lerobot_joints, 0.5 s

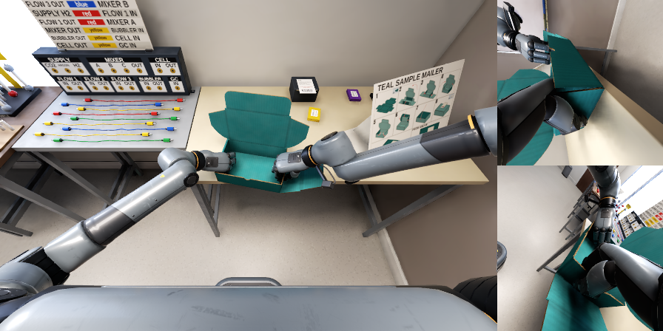R joints 91 68 -132 116 11 2 53, 467 -121 909, 13 -3 -99, 20 98 0, 0, tips 17 40 123, 24 54 125, 6 52 124, -13 49 121. L joints 12 43 -40 111 51 -34 -72, 555 93 884, 71 -9 -70, 12 99 0, 5, tips 16 -37 123, 25 -58 123, 6 -60 124, -14 -62 120. Torso joints 737. Base. Head 0 55. Camera 117 -1 1481, 58 0 -82, 0 -100 0
{"right_j1.pos": 90.9, "right_j2.pos": 67.6, "right_j3.pos": -132.5, "right_j4.pos": 115.5, "right_j5.pos": 10.8, "right_j6.pos": 2.1, "right_j7.pos": 52.9, "right_grip.pos": 0, "right_thumb_x.pos": 16.6, "right_thumb_y.pos": 39.9, "right_thumb_z.pos": 122.9, "right_index_x.pos": 24.1, "right_index_y.pos": 53.9, "right_index_z.pos": 124.9, "right_middle_x.pos": 5.6, "right_middle_y.pos": 52.3, "right_middle_z.pos": 123.7, "right_ring_x.pos": -12.8, "right_ring_y.pos": 49.4, "right_ring_z.pos": 120.8, "left_j1.pos": 12.4, "left_j2.pos": 43.4, "left_j3.pos": -39.9, "left_j4.pos": 110.8, "left_j5.pos": 51.2, "left_j6.pos": -34.4, "left_j7.pos": -71.8, "left_grip.pos": 5, "left_thumb_x.pos": 16.1, "left_thumb_y.pos": -37.2, "left_thumb_z.pos": 122.6, "left_index_x.pos": 24.5, "left_index_y.pos": -57.9, "left_index_z.pos": 123.2, "left_middle_x.pos": 5.6, "left_middle_y.pos": -59.5, "left_middle_z.pos": 123.8, "left_ring_x.pos": -13.9, "left_ring_y.pos": -61.9, "left_ring_z.pos": 120.0, "t1.pos": 736.8, "forward.pos": 0.0, "left.pos": 0.0, "turn_left.pos": 0.0, "pan.pos": 0.0, "tilt.pos": 55.1}

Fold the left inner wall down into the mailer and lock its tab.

{"right_j1.pos": 89.9, "right_j2.pos": 65.8, "right_j3.pos": -131.7, "right_j4.pos": 113.2, "right_j5.pos": 11.5, "right_j6.pos": 2.6, "right_j7.pos": 52.9, "right_grip.pos": 0, "right_thumb_x.pos": 21.7, "right_thumb_y.pos": 71.8, "right_thumb_z.pos": 105.8, "right_index_x.pos": 22.2, "right_index_y.pos": 31.5, "right_index_z.pos": 113.9, "right_middle_x.pos": 5.6, "right_middle_y.pos": 44.0, "right_middle_z.pos": 119.6, "right_ring_x.pos": -12.8, "right_ring_y.pos": 44.2, "right_ring_z.pos": 118.3, "left_j1.pos": 11.9, "left_j2.pos": 43.1, "left_j3.pos": -41.0, "left_j4.pos": 108.3, "left_j5.pos": 52.7, "left_j6.pos": -30.5, "left_j7.pos": -75.9, "left_grip.pos": 0, "left_thumb_x.pos": 18.1, "left_thumb_y.pos": -49.0, "left_thumb_z.pos": 118.8, "left_index_x.pos": 23.6, "left_index_y.pos": -53.4, "left_index_z.pos": 121.7, "left_middle_x.pos": 5.6, "left_middle_y.pos": -56.2, "left_middle_z.pos": 122.0, "left_ring_x.pos": -14.1, "left_ring_y.pos": -60.8, "left_ring_z.pos": 119.3, "t1.pos": 735.7, "forward.pos": 0.0, "left.pos": 0.0, "turn_left.pos": 0.0, "pan.pos": 0.1, "tilt.pos": 55.1}
